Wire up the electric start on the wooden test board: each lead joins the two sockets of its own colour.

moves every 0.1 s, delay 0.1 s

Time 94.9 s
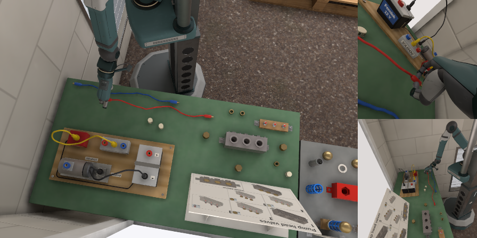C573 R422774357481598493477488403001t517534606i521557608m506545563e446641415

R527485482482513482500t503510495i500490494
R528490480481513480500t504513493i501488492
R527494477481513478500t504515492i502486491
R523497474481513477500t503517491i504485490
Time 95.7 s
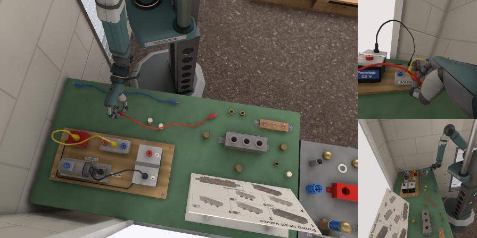C573 R439765335522579443430472434001t519535606i519557607m506545563e451647405

R482501471484514476500
R478501472484513477500
R477502474486512478500
R476503475487511480500
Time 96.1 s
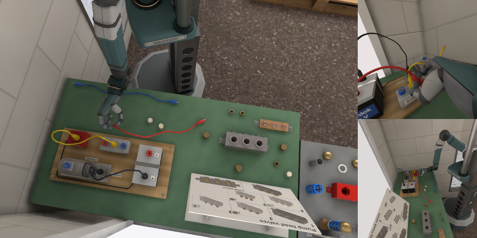C573 R433765322531554422412486455001t519535606i519557607m506545563e447657397

R478505476488509482500
R481508477490507484500
R486512484493505489500t501521487i504479486
R491514491495503493500
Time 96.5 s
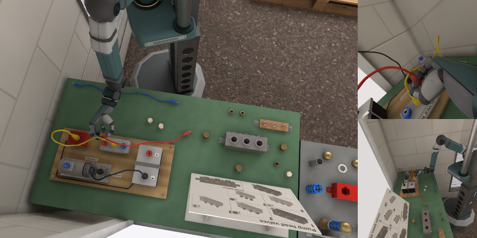C573 R425766313532532411406502467001t519535606i519557607m506545563e443667391

R496509497t502520488i504481487m500501500
R498503500499501499500t502516491i503484490m500501499
Rt501512494i502487493m500501498
Rt501510495i502489494m500500499
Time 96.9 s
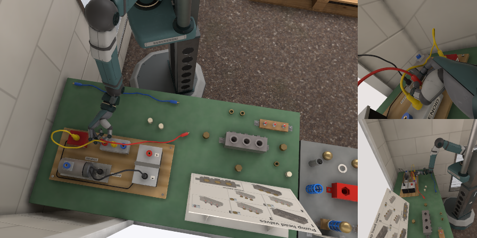C573 R422770309531524408405508470001t517535605i519557608m506545563e441673388

R500500500
R500502500497500503500m500500501
R500503500494499507500
R500505500494499506500
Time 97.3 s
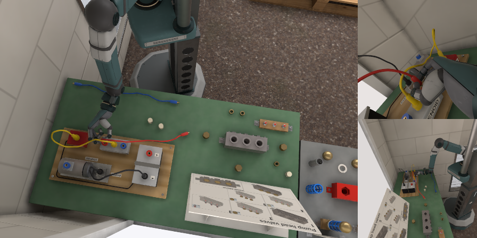C573 R422770309531522408405506470001t516535606i518557608m506545562e441674388

R500505500497500503500
R500505500
R500505500
R500506500
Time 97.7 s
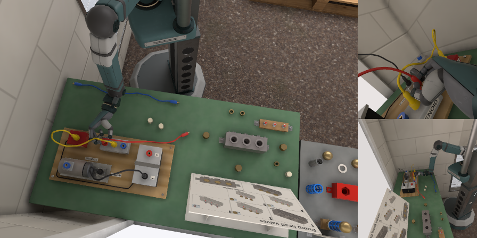C573 R422772309530520407405499469001t516535606i518557608m506546562e440679386

R500506500
R500505501t502512494i502488493
Rt502515492i503486491
Rt502517491i503484490
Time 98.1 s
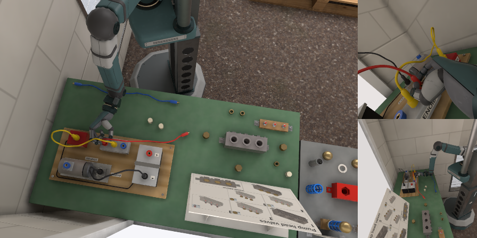C573 R422774309530519407405499469002t517535606i519557608m506546562e440681385

Rt502519489i502482488
Rt503521487i504480486
R500504500t503522486i504479485
R500507500
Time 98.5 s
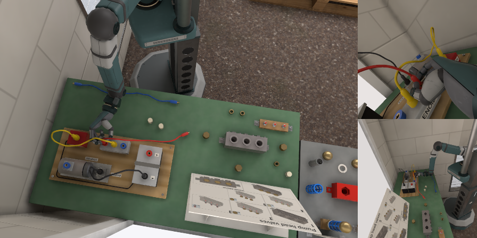C573 R422774309530520407405499469001t517535606i519557608m506546562e440681385

R500510501
R500511501
R500509501
hold
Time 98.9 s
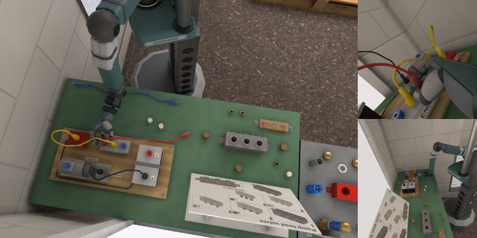C573 R422775309530519407405498469001t518535605i519557608m506546562e439683385

hold
R501508501
R501506501
R500503501
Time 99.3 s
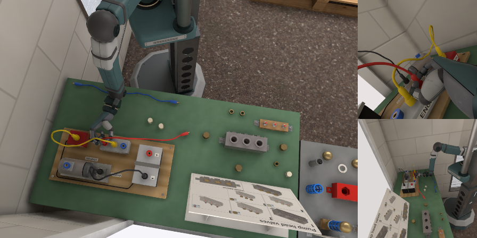C573 R422776309530519407405498469001t519535605i519557608m506546562e439683385

R500501501
R500499501
R500498501
hold
